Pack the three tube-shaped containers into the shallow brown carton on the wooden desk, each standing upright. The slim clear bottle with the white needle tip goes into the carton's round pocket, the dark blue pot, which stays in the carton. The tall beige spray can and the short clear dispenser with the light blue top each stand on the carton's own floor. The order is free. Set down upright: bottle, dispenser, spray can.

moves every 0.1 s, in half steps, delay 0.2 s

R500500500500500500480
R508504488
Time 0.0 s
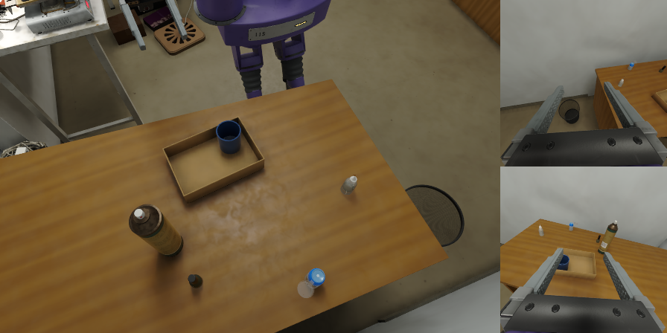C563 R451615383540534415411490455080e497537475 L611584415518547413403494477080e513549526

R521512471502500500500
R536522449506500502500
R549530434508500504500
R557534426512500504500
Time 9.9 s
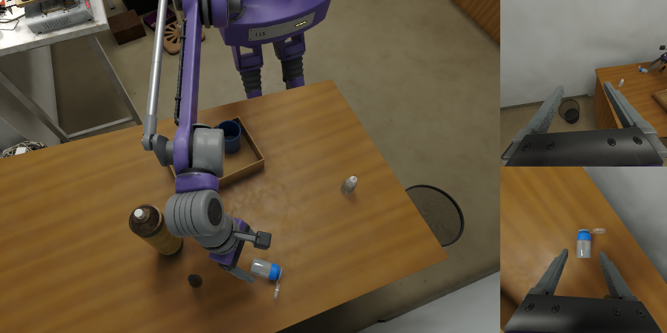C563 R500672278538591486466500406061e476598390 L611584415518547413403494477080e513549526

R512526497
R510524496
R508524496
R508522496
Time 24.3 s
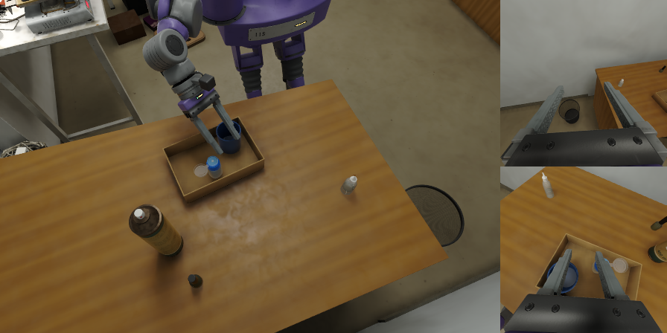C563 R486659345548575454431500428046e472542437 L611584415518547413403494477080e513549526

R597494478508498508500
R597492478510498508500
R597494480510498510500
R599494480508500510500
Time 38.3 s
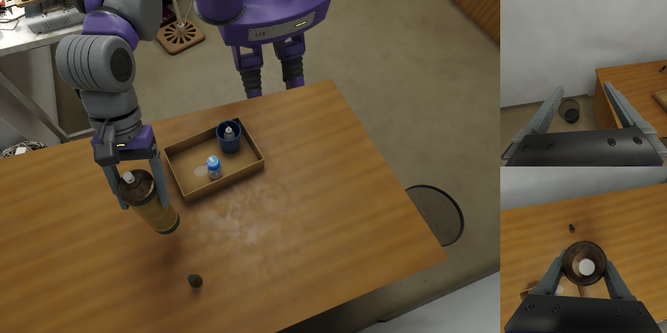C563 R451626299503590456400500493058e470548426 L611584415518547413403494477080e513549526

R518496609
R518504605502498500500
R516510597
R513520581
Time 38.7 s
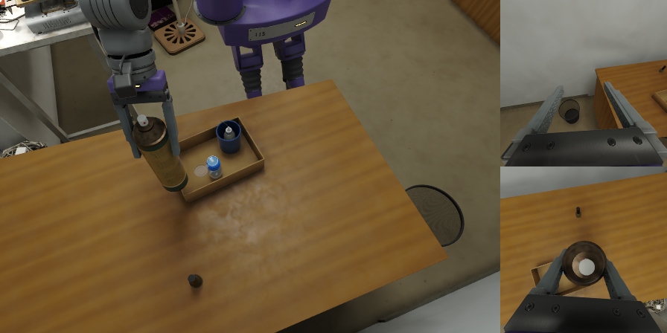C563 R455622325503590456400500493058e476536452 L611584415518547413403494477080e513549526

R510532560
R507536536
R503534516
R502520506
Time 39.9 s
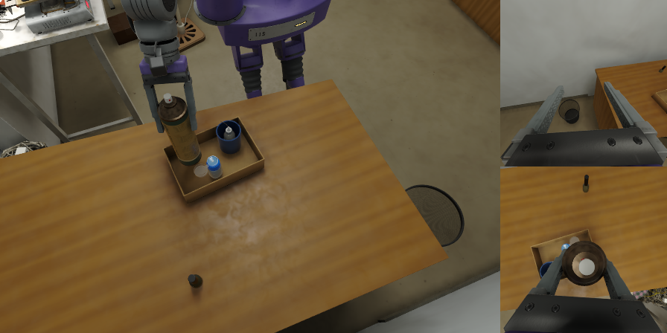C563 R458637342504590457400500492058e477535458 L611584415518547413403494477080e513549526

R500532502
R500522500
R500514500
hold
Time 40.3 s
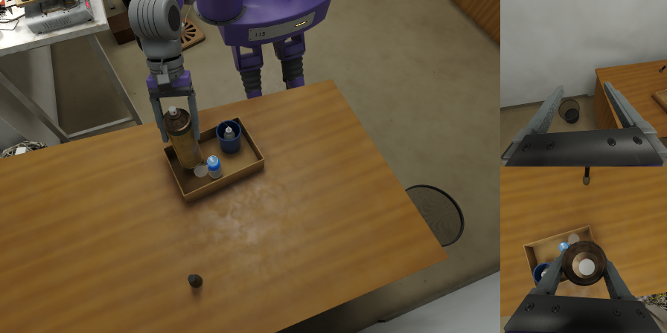C563 R458646342504590457400500492058e476536453 L611584415518547413403494477080e513549526

R500500502
hold
hold
R500502500500500500522
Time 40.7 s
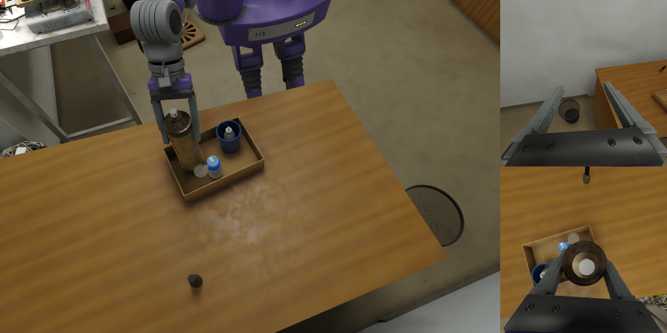C563 R458647342504590456400500492058e476536451 L611584415518547413403494477080e513549526

hold
hold
hold
R500498502
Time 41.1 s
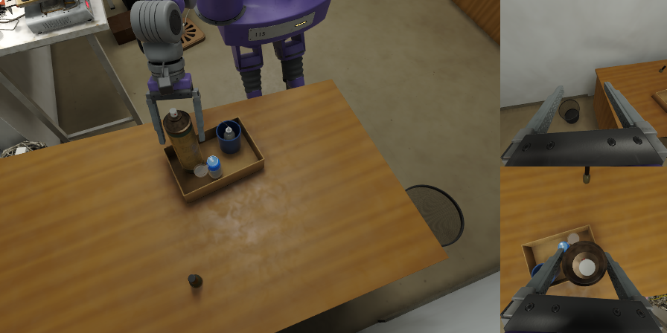C563 R458648342504590456400500492080e476536451 L611584415518547413403494477080e513549526

R499486518
R496472538
R496458558
R495450570
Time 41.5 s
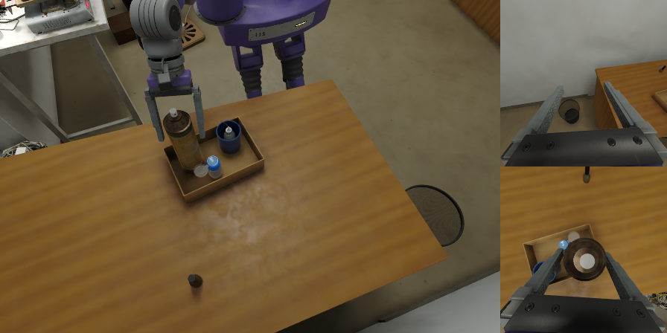C563 R458646344504590456400500492080e476536453 L611584415518547413403494477080e513549526

R493444576
R493442574
R495446566
R496452556
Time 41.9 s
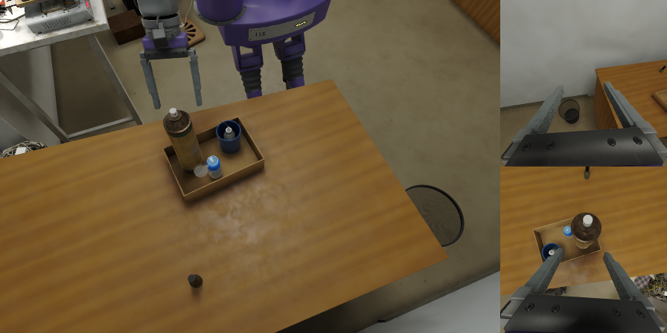C563 R457634360504590456400500492080e481534472 L611584415518547413403494477080e513549526

R494460544
R497470532
R499484518
hold
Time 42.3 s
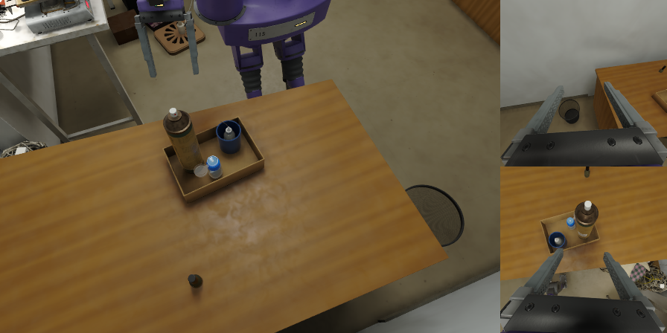C563 R456624372504590456400500492080e488537492 L611584415518547413403494477080e513549526

R500500500
hold
hold
hold
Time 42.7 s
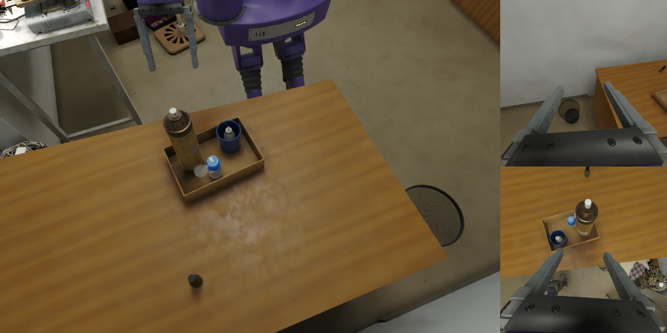C563 R456623373504590456400500492080e488537493 L611584415518547413403494477080e513549526

hold
hold
hold
hold
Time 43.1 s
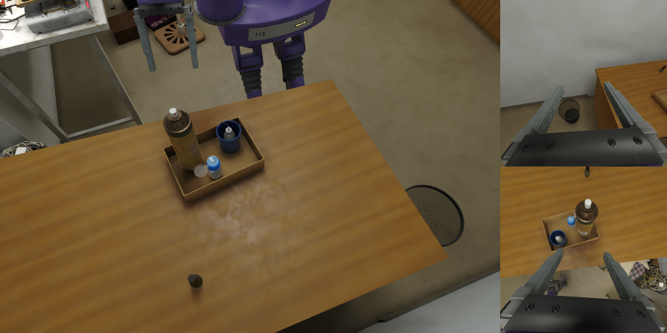C563 R456623373504590456400500492080e488537493 L611584415518547413403494477080e513549526

hold
hold
hold
hold
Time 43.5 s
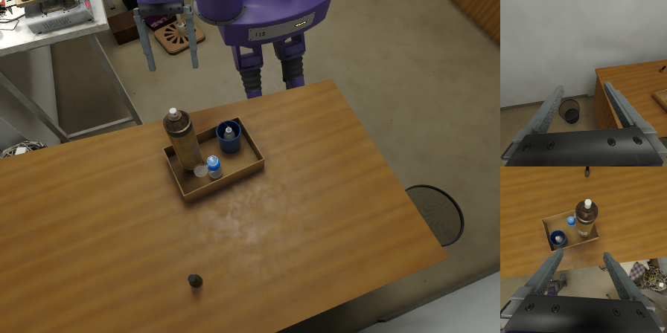C563 R456623373504590456400500492080e488537493 L611584415518547413403494477080e513549526

done
